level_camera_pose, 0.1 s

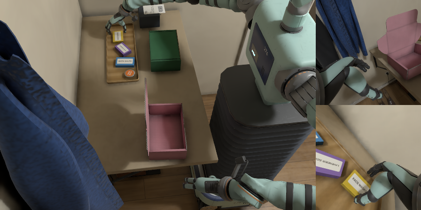R -217 974 1191, 0 100 3, -99 0 -12, 65, tips 13 1 104, 17 78 105, 3 78 105. L 124 874 349, -10 87 48, 99 5 10, 66, tips 13 0 105, 18 -79 106, 3 -78 105. Base. Camera 1881, -1 80 59, 100 1 0
R446744548500600503401500488065t500500500i500500500m500500500 L531719337490587548599505510066t500500500i500500500m500500500 B500500500

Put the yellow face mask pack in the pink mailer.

R446749548499600503401500488065 Lm500499500
